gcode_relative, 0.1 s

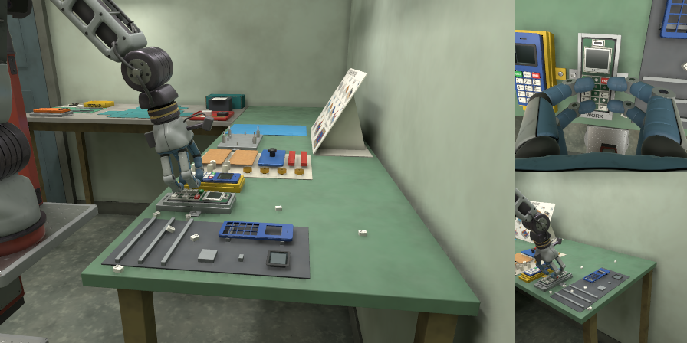R 738 52 872, 25 10 -96, 10 -99 -8, 16, tips 18 -16 130, 18 16 131, -18 16 131, -18 -16 131. Base. Camera 964 -663 1141, -11 95 -31, 99 12 0

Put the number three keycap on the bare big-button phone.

G91 G1 X2.4 Y-22.9 Z-0.9 A2.3 B2.6 C3.1 S15.4
